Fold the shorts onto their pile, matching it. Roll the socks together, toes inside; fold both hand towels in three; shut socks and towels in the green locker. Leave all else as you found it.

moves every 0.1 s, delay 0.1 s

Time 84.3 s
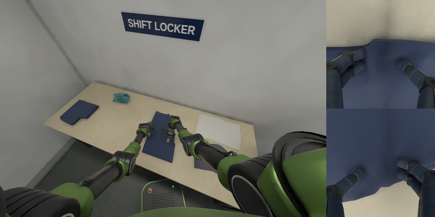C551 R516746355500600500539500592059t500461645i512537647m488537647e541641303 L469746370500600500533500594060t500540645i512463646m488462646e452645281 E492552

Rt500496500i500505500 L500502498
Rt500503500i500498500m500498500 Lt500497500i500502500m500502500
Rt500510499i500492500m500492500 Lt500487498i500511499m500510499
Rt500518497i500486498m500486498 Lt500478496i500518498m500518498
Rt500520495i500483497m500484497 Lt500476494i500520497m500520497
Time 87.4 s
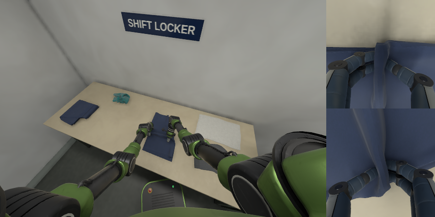C551 R516746355500600500539500592009t500488642i512514644m488514644e541640304 L469746370500600500533500594011t500514643i512485645m488486645e452645281 E492552

Lt500502501i500499501
Rt500497502i500502501m500502501 Lt500503501
Rt500496502m500503501 Li500498501m500498501
R500502497t500493502i500506502m500506501 Lt500506502i500495502m500495502
R500501497t500489502i500509502m500509501 L500502498t500508502i500492502m500491502
Rt500489502i500509502m500510502 Lt500509502i500492502m500490502
Rt500490502i500509502m500509502 Lt500508501i500492501m500490501
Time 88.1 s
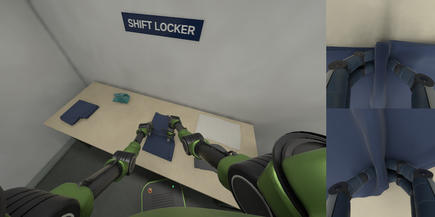C551 R516746356500600500539500592020t500481644i512518645m488518646e541640303 L469746370500600500533500594021t500520645i512482646m488482645e452645281 E492552

R501502498t500492501i500508501m500508501 L499502497t500507501i500492501m500491501
Rt500493501i500507501 Lt500506501i500493501
Rt500494501i500506501m500506501 Li500494501m500494502
Rt500501500i500499500m500499500 L500502498t500498500i500501500m500499501
R500501498t500511497i500492498m500491498 Lt500489497i500509498m500507499
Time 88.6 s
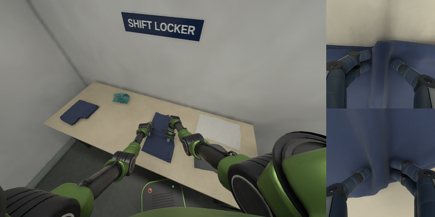C551 R516746356500600500539500592034t500474645i512525646m488525646e541640303 L469746370500600500533500594034t500527646i512475646m488475646e452645281 E492552

Rt500520493i500485496m500484496 L500502498t500481493i500515496m500514496
R500501498t500522491i500483495m500483494 L500501498t500479492i500517495m500516495
R500501498t500517492i500485495m500485495 Lt500483493i500514496m500514496
Rt500508498i500491498m500492498 L500500498t500492498i500509498m500508499
R501501498t500502501i500496500m500496500 L500501498t500496500i500505499m500504500
